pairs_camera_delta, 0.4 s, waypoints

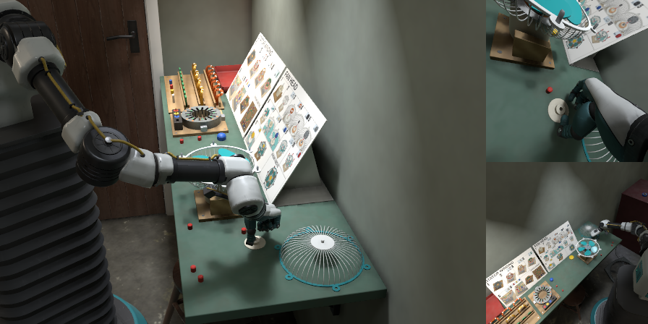R 37 193 1318, 1 86 51, 43 -46 78, 19, tips 16 22 106, 17 69 107, 7 43 73, -10 40 65, -21 39 59. Base. Camera 848, -1 -87 -50

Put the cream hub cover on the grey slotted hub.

position x=+0 y=+2 z=+1 rotation rx=-0.1 ry=+0.1 rz=+0.0 thumb thumb_x=+0 thumb_y=+1 thumb_z=+0 index index_x=+0 index_y=+1 index_z=+0 middle middle_x=+0 middle_y=+0 middle_z=+1 ring ring_x=+0 ring_y=+0 ring_z=+1 little little_x=+0 little_y=+0 little_z=+1 | base forward=+0 left=+0 turn_left=+0.0
